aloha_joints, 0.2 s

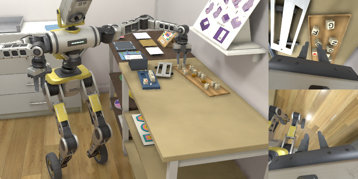R joints 113 77 -101 136 -73 101 -148, 270 -282 103, -12 -6 -99, 47 -88 0, 30. L joints 61 102 -64 80 -79 84 -48, 294 631 68, 9 -5 -99, 45 89 0, 30. Torso joints 298. Base. Camera 1723 -636 792, -76 48 -44, 53 85 1
[1.058, 1.786, -1.117, 1.389, -1.380, 1.474, -0.846, 0.27, 1.978, 1.338, -1.756, 2.376, -1.282, 1.761, -2.587, 0.27, 0.298, 0.000, 0.000, 0.000]

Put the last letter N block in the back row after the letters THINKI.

[1.042, 1.647, -1.033, 1.134, -1.505, 1.571, -0.969, 0.27, 1.978, 1.337, -1.756, 2.376, -1.282, 1.761, -2.587, 0.27, 0.298, 0.000, 0.000, 0.000]
